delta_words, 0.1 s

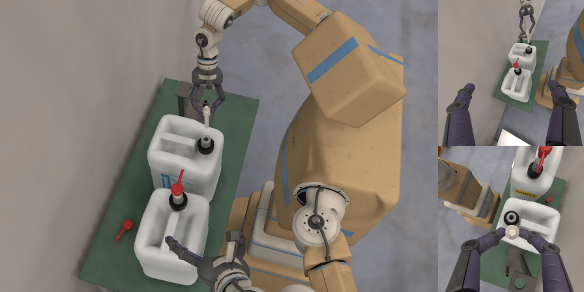R 7 1025 750, 1 92 -40, -100 0 -4, 19, tips 0 -16 145, 0 19 146. L 9 796 258, -28 64 71, 96 25 15, 126, tips 0 75 146, 0 -74 147. Base. Camera 2072, 4 86 51, 100 -4 0

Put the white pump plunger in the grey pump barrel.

R down 1 near 5 tipaway 0 close 15t500510496i500486495 L right 0 B500500500
